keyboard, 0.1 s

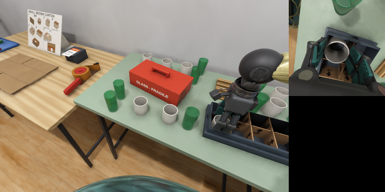R 288 420 295, 0 100 0, 39 0 92, 62. Base. Camera 498, 0 70 71, 100 0 0

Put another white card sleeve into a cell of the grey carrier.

> r15
